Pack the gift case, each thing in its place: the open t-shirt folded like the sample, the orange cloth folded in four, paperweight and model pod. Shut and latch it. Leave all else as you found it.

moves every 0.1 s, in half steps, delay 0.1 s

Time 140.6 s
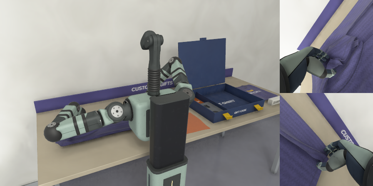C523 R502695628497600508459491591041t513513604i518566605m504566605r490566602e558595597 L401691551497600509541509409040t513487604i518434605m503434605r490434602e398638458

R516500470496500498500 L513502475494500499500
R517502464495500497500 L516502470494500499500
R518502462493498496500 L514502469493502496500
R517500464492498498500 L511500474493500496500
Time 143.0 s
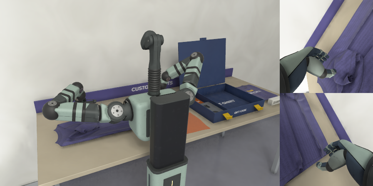C523 R514675604500600500425500566041t513513604i518566605m504566605r490566602e590585584 L406670560500600499525499403040t513487604i518434605m503434605r490434602e394617472

L501498498500500500500
hold
R504500497 L504498502500502500500
R505500496500494500500 L513500514500508500500
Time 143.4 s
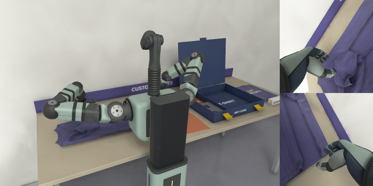C523 R514675604500600500424500565041t513513604i518566605m504566605r490566602e590585584 L405669561500600500524500403040t513487604i518434605m503434605r490434602e394616473

R506498492502488501500 L526500532500514500500
R508498489502484501500 L543498552499522502500
R508500484500480500500 L555498567499528502500
R508500484499476502500 L561498573500530500500
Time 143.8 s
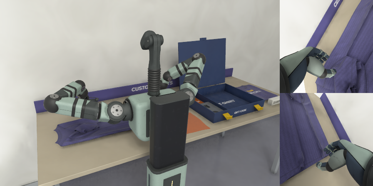C523 R515675602500600500419500558041t513513604i518566605m504566605r490566602e593586584 L411669569500600499512499401040t513487604i518434605m503434605r490434602e394611479

R509500482499474502500 L563498574501532498500
R507500481500474500500 L565498570503532499500
R507500481500476500500 L564498567502532501500
R507500483502476501500 L564498563500532500500
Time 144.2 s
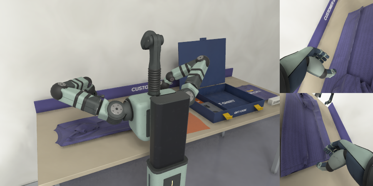C523 R517675599500600500409500542041t513513604i518566605m504566605r490566602e599590583 L424670584500600500489499401040t513487604i518434605m503434605r490434602e397603496

R508500484502476501500 L567498562501532498500
R508500484500476500500e519520499 L570498561503532499500
R507500483500476500500 L569500559502532501500
R507502483500476500500 L571500555500532500500e534502572
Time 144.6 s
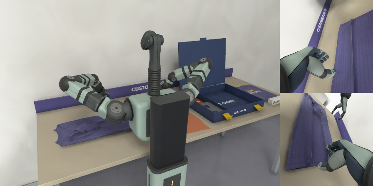C523 R518675596500600500403500526041t513513604i518566605m504566605r490566602e604594582 L438670598499600500466500406040t513487604i518434605m503434605r490434602e402599512

R507502483500476500500 L572498551501532498500e536506569
R506502485500476500500 L573498545501532498500e540506566
R506500485500474500500 L574498543502530501500e545504564
R505502482500474500500 L579504543500530500500
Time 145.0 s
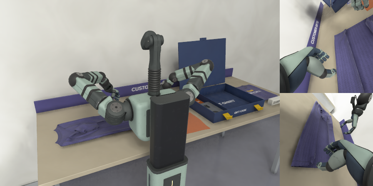C523 R519676593500600500400500508041t513513604i518566605m504566605r490566602e606596581 L453670609500600500445499416040t513487604i518434605m503434605r490434602e410599527

R505504482502474501500 L585508544500530500500
R504506484502474501500 L590512545500530500500
R504508484500474500500 L591516546501530498500
R503510481500472500500 L590520545501532498500
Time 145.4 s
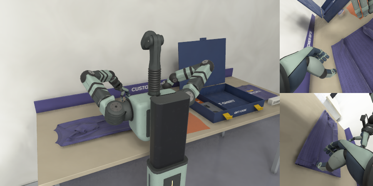C523 R520677590499600500401499489041t513513604i518566605m504566605r490566602e607597582 L471672619499600499429499430040t513487604i518434605m503434605r490434602e423601541

R502512483500472500500 L584524542502532501500
R501514485500474500500 L578528536502530501500
R499518484501474498500 L571534533501528498500
R498524486501476498500 L557540525501526498500
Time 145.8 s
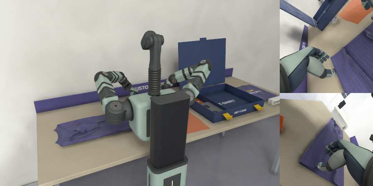C523 R521680587499600500405499470041t513513604i518566605m504566605r490566602e604598584 L489677628499600500415499448040t513487604i518434605m503434605r490434602e440606553

R498530487500482500500 L544544519501522498500
R498538490500490500500 L530548511
R499540493 L518544505502504501500
R498526495 L506528501
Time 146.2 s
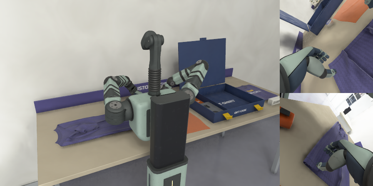C523 R521687585500600499409500459041t513513604i518566605m504566605r490566602e600599588 L498687632500600500409500459040t513487604i518434605m503434605r490434602e452616559

hold
R499500497
hold
hold
